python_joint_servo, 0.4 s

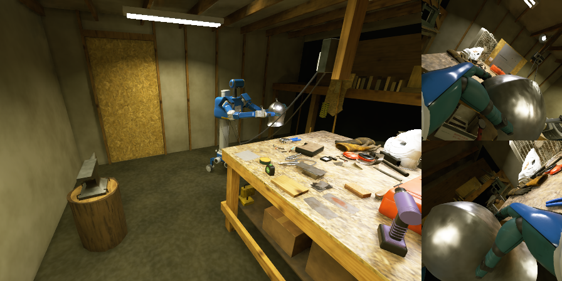R joints 57 55 -38 66 140 -44 18, 733 -173 1112, -7 99 -13, 100 7 -1, 96, tips 4 -22 117, 18 112 121, 2 111 124. L joints 53 22 -11 81 73 -45 54, 724 -6 1158, 3 -99 -12, -100 -2 -9, 96, tips 14 22 119, 21 -106 124, 4 -112 124. Torso joints 554. Base. Camera 1581 -2180 1553, -63 69 -35, 74 67 0
right.servo_j([1.003, 0.954, -0.657, 1.152, 2.437, -0.775, 0.311])
right.gripper.move(0.096)
right.move_thumb(0.004, -0.022, 0.117)
right.move_index(0.018, 0.112, 0.121)
right.move_middle(0.002, 0.111, 0.124)
left.servo_j([0.929, 0.391, -0.187, 1.421, 1.269, -0.790, 0.938])
left.gripper.move(0.096)
left.move_thumb(0.014, 0.022, 0.119)
left.move_index(0.021, -0.106, 0.124)
left.move_middle(0.004, -0.112, 0.124)
torso.move(0.554)
base.move(0.000, 0.000, 0.000)

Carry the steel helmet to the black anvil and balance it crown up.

right.servo_j([1.010, 0.950, -0.655, 1.174, 2.442, -0.768, 0.321])
right.move_thumb(0.015, -0.005, 0.125)
right.move_index(0.021, 0.101, 0.126)
right.move_middle(0.005, 0.103, 0.126)
left.servo_j([0.931, 0.381, -0.195, 1.424, 1.269, -0.790, 0.942])
left.move_thumb(0.015, 0.005, 0.125)
left.move_index(0.021, -0.101, 0.126)
left.move_middle(0.004, -0.103, 0.126)
base.move(-0.063, -0.078, 0.081)
